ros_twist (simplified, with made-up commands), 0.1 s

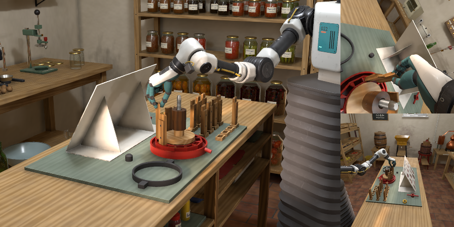R 683 -225 188, -4 -17 -98, 88 -47 5, 5, tips 15 37 124, 24 57 126, 6 56 125, -10 43 56, -22 41 51. Base. Camera 1549 1129 639, -54 -79 -29, -83 56 0

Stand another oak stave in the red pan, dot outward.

twist: {linear: {x: -0.004, y: 0.001, z: -0.062}, angular: {x: -0.03, y: 0.02, z: 0.01}}
gripper: {position: 0.000}
thumb: {thumb_x: 0.000, thumb_y: 0.000, thumb_z: 0.000}
index: {index_x: 0.000, index_y: 0.000, index_z: 0.000}
middle: {middle_x: 0.000, middle_y: 0.000, middle_z: 0.000}
ring: {ring_x: 0.000, ring_y: 0.000, ring_z: 0.000}
little: {little_x: 0.000, little_y: 0.000, little_z: 0.000}
cmd_vel: {linear: {x: 0.000, y: 0.000}, angular: {z: 0.00}}
